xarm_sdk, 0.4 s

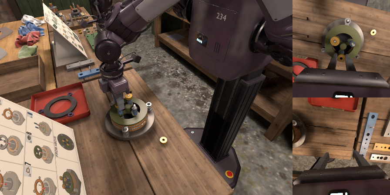R 408 -307 172, 0 1 -100, 18 -98 -1, 80. L 482 -18 125, 0 0 -100, -10 100 0, 26. Base. Camera 574 424 537, -30 -68 -66, -90 44 -5
right.set_servo_cartesian([408.0, -307.3, 172.3, -179.7, -0.1, 10.3])
right.set_gripper_position(619)
left.set_servo_cartesian([482.2, -17.6, 125.1, -179.8, 0.0, -174.4])
left.set_gripper_position(199)
base.move(0.0, 0.0, 0.0)

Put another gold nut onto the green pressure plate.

right.set_servo_cartesian([408.1, -307.2, 172.2, -179.7, 0.0, 10.3])
left.set_servo_cartesian([483.2, -17.3, 125.4, -180.0, -0.1, -160.8])
left.set_gripper_position(315)
